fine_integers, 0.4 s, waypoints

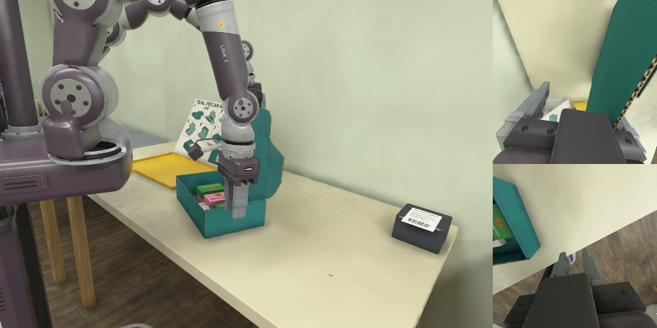R 330 -272 150, 0 0 -100, 0 -100 0, 30. L 542 73 269, 18 1 -98, -98 0 -18, 94. Base. Camera 64 -799 451, 46 83 -32, 88 -46 5
33033,-27206,15049,-31400,-14,39,2978,54166,7284,26928,-21284,21204,-1878,9400,0,0,0

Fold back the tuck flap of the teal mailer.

33010,-27195,15054,-31403,-14,37,2978,53041,7334,27300,-19735,19637,-4387,9400,-1,5,-3
